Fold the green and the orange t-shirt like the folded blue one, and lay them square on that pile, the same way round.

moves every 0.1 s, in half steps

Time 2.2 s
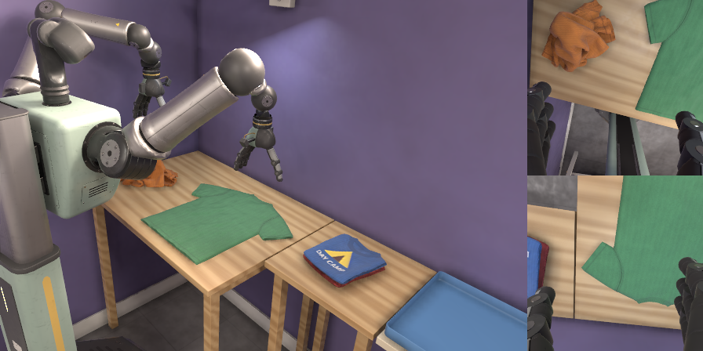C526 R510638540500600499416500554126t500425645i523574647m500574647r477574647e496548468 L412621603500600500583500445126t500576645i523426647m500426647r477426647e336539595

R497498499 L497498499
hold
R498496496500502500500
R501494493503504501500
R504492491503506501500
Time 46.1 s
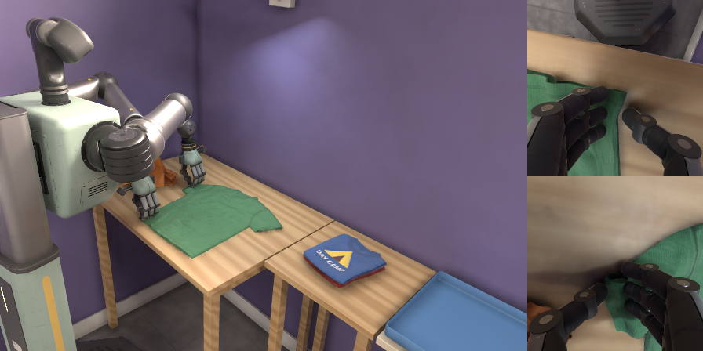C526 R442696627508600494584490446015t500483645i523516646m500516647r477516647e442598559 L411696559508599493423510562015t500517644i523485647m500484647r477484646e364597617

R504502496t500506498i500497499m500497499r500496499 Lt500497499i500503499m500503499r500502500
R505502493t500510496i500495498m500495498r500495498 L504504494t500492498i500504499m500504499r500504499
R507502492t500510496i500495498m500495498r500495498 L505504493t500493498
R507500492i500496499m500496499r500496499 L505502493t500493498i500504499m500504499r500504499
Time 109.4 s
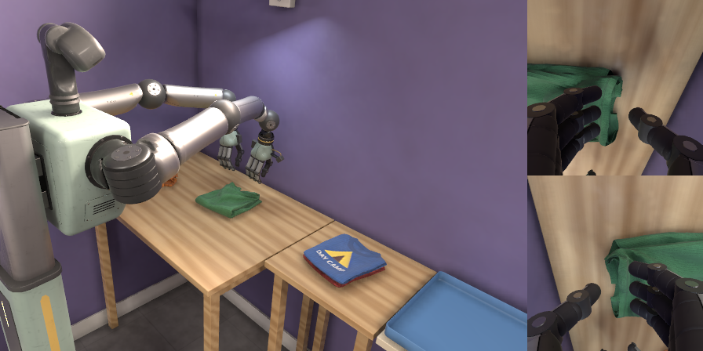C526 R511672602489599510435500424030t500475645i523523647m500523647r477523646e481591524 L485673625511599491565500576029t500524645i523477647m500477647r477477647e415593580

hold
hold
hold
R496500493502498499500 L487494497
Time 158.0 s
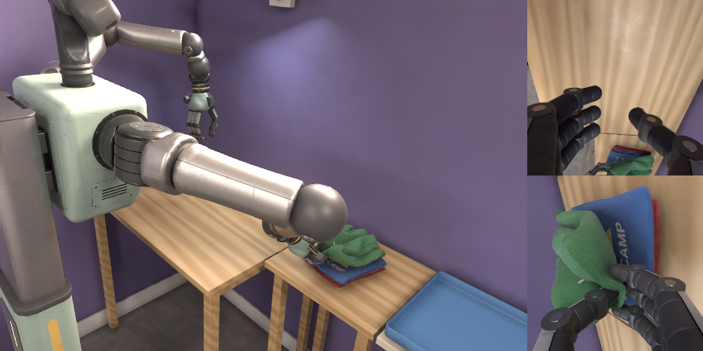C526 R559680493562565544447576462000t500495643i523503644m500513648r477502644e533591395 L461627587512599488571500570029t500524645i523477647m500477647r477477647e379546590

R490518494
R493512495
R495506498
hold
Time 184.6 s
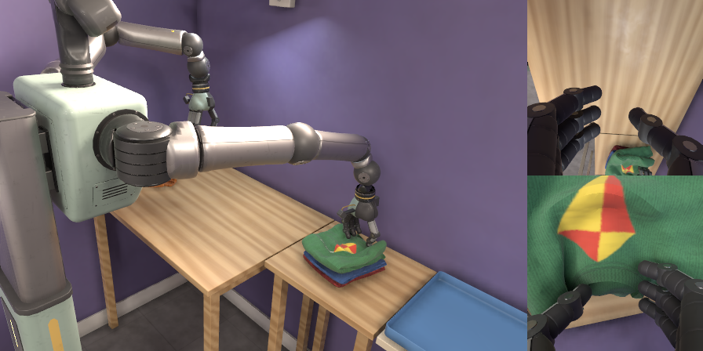C526 R594681516509599505449500586050t500466645i523533647m500533647r477533647e530587467 L461627588512599488571500570029t500524645i523477647m500477647r477477647e378546590

Rt500498500i500502500m500502500r500502500
Rt500497500i500503500m500503500r500503500
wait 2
R496500496m500502500
Rt500496500i500503500m500504500r500503500
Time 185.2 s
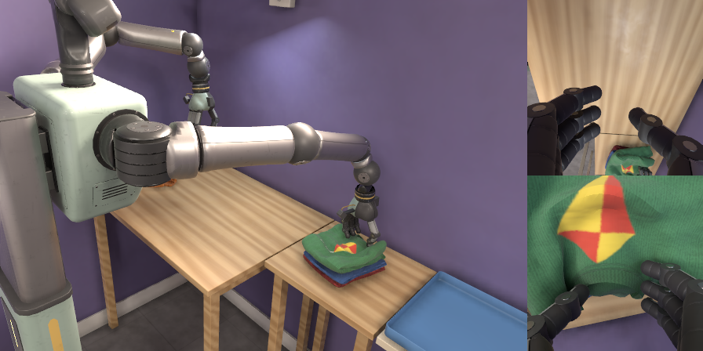C526 R594681516509599505449500586055t500463645i523535647m500535647r477536647e530587467 L461627588512599488571500570029t500524645i523477647m500477647r477477647e378546590

Rm500503500
Rt500497500i500503500
hold
Rt500497500i500504500m500503500r500504500
hold
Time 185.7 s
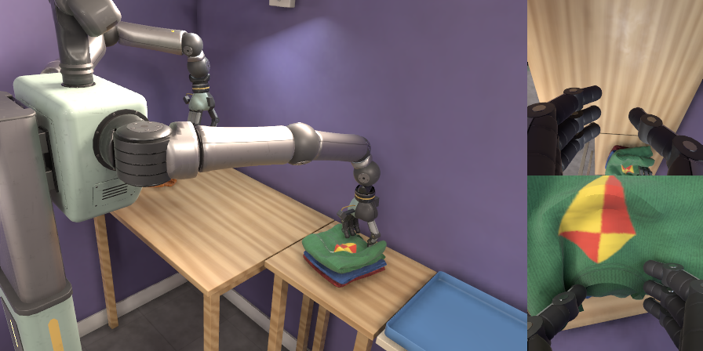C526 R594681516509599505449500586061t500460645i523539647m500538647r477539647e530587467 L461627588512599488571500570029t500524645i523477647m500477647r477477647e378546590

Rm500503500r500503500
hold
hold
R496500497t500498500i500501500m500501500r500501500
Rt500496500i500503500m500503500r500503500
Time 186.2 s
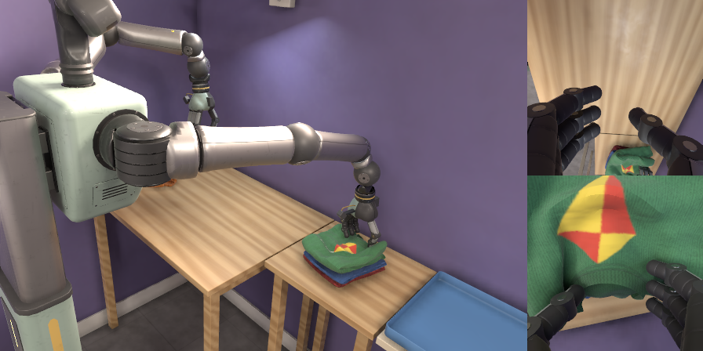C526 R594682516509599505449500586066t500458645i523541647m500541647r477541647e530587468 L461627588512599488571500570029t500524645i523477647m500477647r477477647e378546590

hold
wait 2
Rt500497500i500504500m500503500r500503500
Rm500503500
Ri500503500
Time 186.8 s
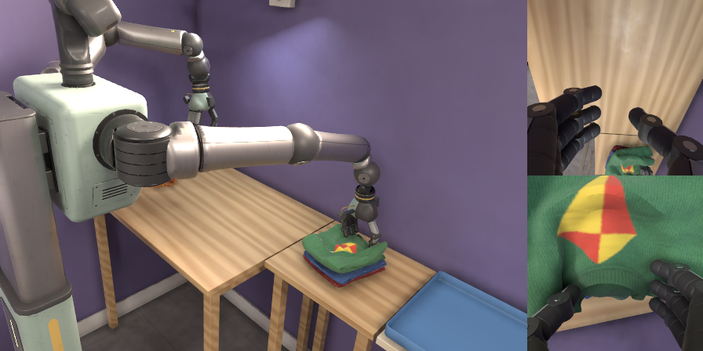C526 R594682516509599505449500586075t500453645i523546647m500545647r477546647e530587468 L461627588512599488571500570029t500524645i523477647m500477647r477477647e378546590

hold
hold
Rt500498500i500501500m500501500r500501500
R494500496t500496500i500503500m500503500r500503500
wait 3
Rm500501500
Rr500501500
Rt500497500i500504500m500503500r500503500
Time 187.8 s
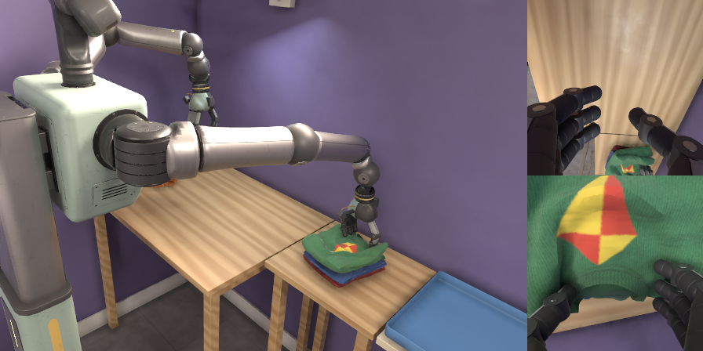C526 R594682516509599505449500586082t500450645i523548647m500549647r477549647e530588468 L461627588512599488571500570029t500524645i523477647m500477647r477477647e378546590

Rm500503500
hold
Rt500497500
Rr500501500
hold
R496500496t500495500i500503500m500503500r500503500
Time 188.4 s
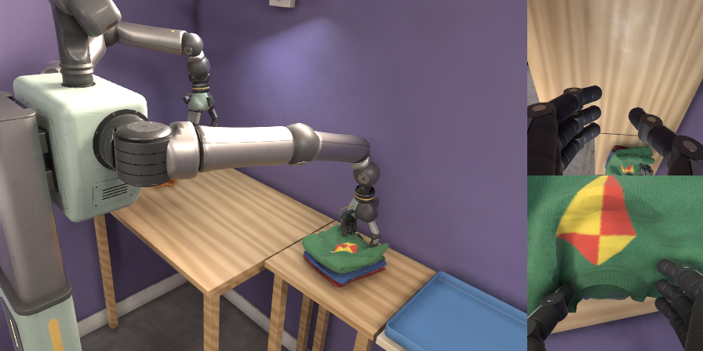C526 R594682516509599505449500586088t500446645i523552647m500551647r477552647e530588468 L461627588512599488571500570029t500524645i523477647m500477647r477477647e378546590

Rr500503500
Rt500497500m500503500
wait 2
Rt500499500i500501500m500501500r500501500
Rt500496500i500504500m500503500r500503500
R496500496
Rt500496500i500503500
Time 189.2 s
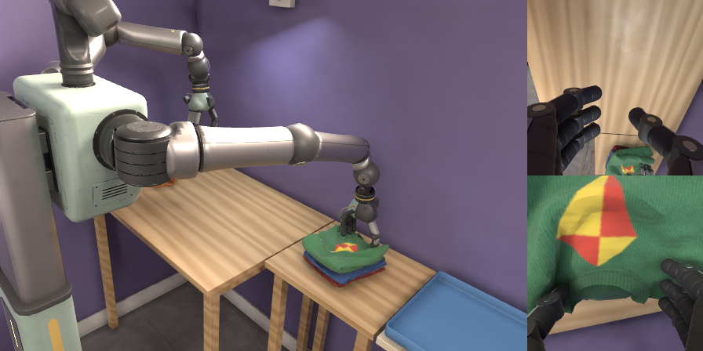C526 R594682516509599505449500586097t500442645i523556647m500556647r477556647e530588468 L461627588512599488571500570029t500524645i523477647m500477647r477477647e378546590

Ri500501500
Rt500494499i500503500m500504500r500504500
R495500498t500496499i500501500m500502500r500502500
Rt500493499i500504500m500504500r500504500
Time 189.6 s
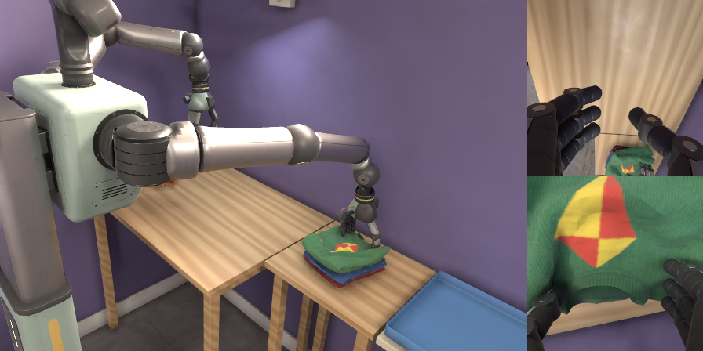C526 R594683516509599505449500586103t500438645i523558647m500559647r477559647e530588468 L461627588512599488571500570029t500524645i523477647m500477647r477477647e378546590

R496500496t500496500i500502500m500501500r500501500
R496500496t500493499i500505500m500504500r500504500
R496502496t500491499i500506500m500506500r500506500
Rt500491498i500507499
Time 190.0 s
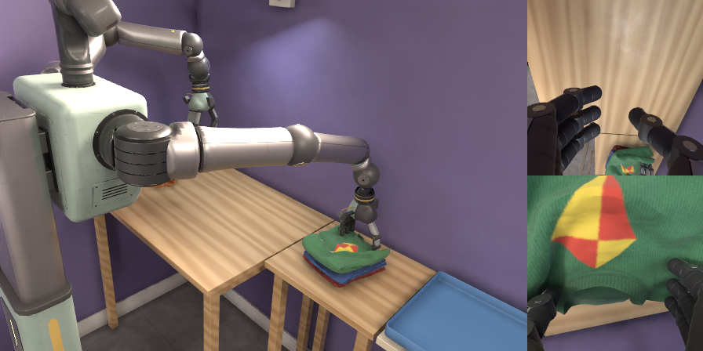C526 R594683516509599505449500586116t500431644i523563647m500564647r477564647e530589468 L461627588512599488571500570029t500524645i523477647m500477647r477477647e378546590

Rt500494499i500506499
hold
Rt500499500i500504499
Rt500499501i500505500m500502500r500503500
Rt500500501
Rt500501501r500502500
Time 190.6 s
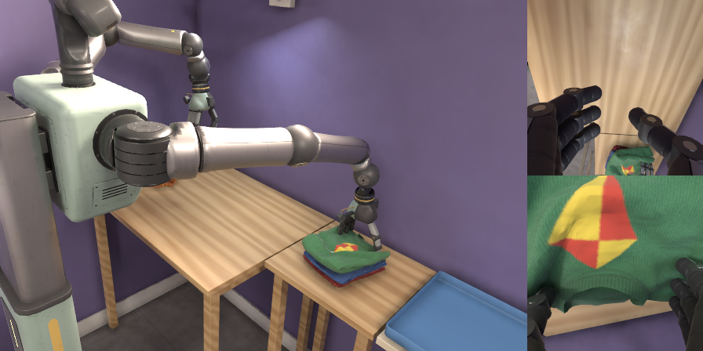C526 R594683516509599505449500586123t500427644i523572646m500568647r477569647e530589468 L461627588512599488571500570029t500524645i523477647m500477647r477477647e378546590

Rt500501501i500502500m500502500r500502500
R496500496t500500501i500503500m500503500r500502500
Rt500500501i500502500
Rt500499501i500504500m500504500r500504500
Rt500500501
Rt500501501
